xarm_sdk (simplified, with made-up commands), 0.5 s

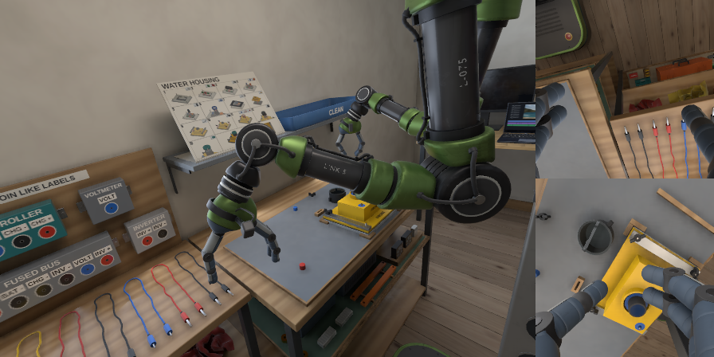R 524 -294 251, 2 1 -100, -80 -59 -2, 32, tips 0 -25 145, 12 24 147, -12 24 146. L 299 458 263, -1 1 -100, 33 94 1, 109, tips 0 64 146, 12 -63 147, -12 -63 147. Base. Camera -73 654 586, 74 -58 -35, -65 -74 -16
right.set_servo_cartesian([524.0, -294.1, 250.9, -178.9, -0.1, -53.5])
right.set_gripper_position(214)
right.move_thumb(0.0, -24.8, 145.2)
right.move_index(11.5, 24.1, 146.8)
right.move_middle(-11.5, 24.0, 146.5)
left.set_servo_cartesian([298.9, 457.7, 263.0, 179.6, -0.6, 160.9])
left.set_gripper_position(737)
left.move_thumb(0.0, 63.7, 145.9)
left.move_index(11.5, -62.9, 146.6)
left.move_middle(-11.5, -62.7, 146.6)
base.move(0.0, 0.0, 0.0)

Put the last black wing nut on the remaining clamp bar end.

right.set_servo_cartesian([530.7, -291.6, 256.5, -178.8, -0.1, -53.4])
right.set_gripper_position(212)
right.move_thumb(0.0, -24.3, 145.8)
right.move_index(11.5, 24.7, 146.2)
right.move_middle(-11.5, 24.2, 146.5)
left.set_servo_cartesian([298.2, 457.8, 263.1, 179.5, -0.6, 160.9])
left.set_gripper_position(739)
left.move_thumb(0.0, 64.0, 145.8)
left.move_index(11.5, -62.8, 147.2)
left.move_middle(-11.5, -62.9, 147.0)
base.move(0.0, -0.1, 0.0)
